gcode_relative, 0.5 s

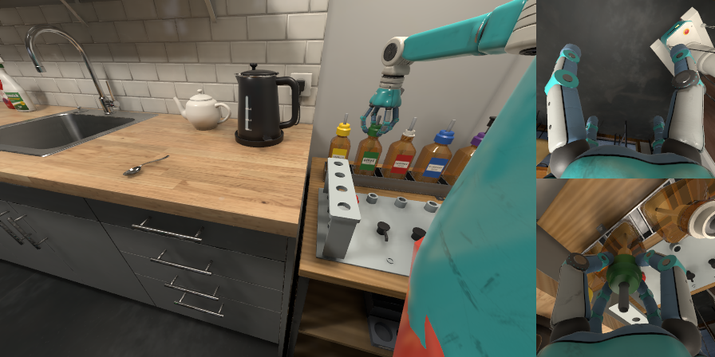R 297 -761 206, 0 0 -100, -60 80 0, 42, tips 0 -29 123, 26 0 123, 0 27 123, -30 0 123. L 507 315 291, 0 0 -100, 0 -100 0, 126, tips 0 73 123, 73 0 123, 0 -73 123, -73 0 123. Base. Head -47 33. Camera 137 -65 415, 57 -61 -54, -73 -68 0

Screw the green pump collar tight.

T1 G91 G1 X0.5 Y-0.1 Z-0.1 A-0.1 B-0.2 C-50.4 S22.3
T1 M100 (thumb) 0.0 18.5 -6.8
T1 M100 (index) -20.3 0.0 -10.0
T1 M100 (middle) 0.0 -22.3 -10.2
T1 M100 (ring) 24.5 0.0 -9.9
